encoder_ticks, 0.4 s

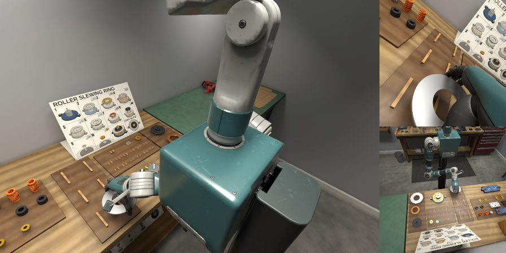R joints 12 11 -63 123 -21 -97 59, 362 84 78, 9 3 -100, 100 1 9, 96, tips 15 -22 118, 22 114 119, 4 116 119, -13 113 118, -28 109 99. Torso joints 820. Base. Camera -78 294 757, 49 -66 -57, -75 -65 11
2180,2174,1332,3448,1805,948,2716,96,15,-22,118,22,114,119,4,116,119,-13,113,118,-28,109,99,820,0,0,2048

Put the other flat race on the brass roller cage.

2173,2330,1451,3570,1930,988,2680,96,13,4,125,21,94,125,4,109,121,-12,107,120,-28,109,99,819,0,0,2048
